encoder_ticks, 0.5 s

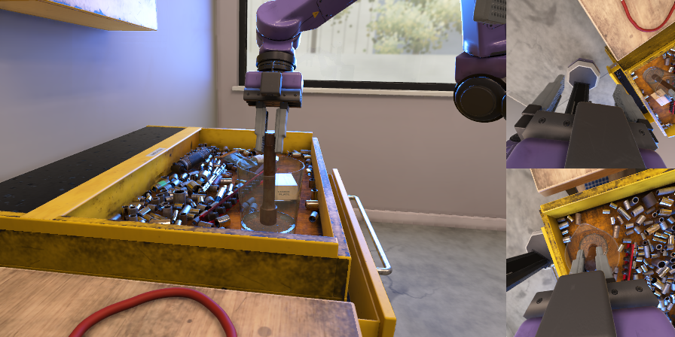R joints 158 -2 -37 107 60 -69 -82, 469 -406 179, 24 25 -94, 70 -71 -1, 21. L joints 142 -14 39 43 28 -123 79, 528 -28 351, 0 0 -100, 0 -100 0, 94. Torso joints 720. Camera 795 33 307, -53 -80 -30, -84 55 2
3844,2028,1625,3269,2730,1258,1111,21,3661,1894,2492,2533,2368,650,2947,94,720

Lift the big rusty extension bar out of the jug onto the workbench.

3924,1972,1600,3129,2762,1003,1335,0,3664,1896,2491,2538,2366,653,2945,94,720
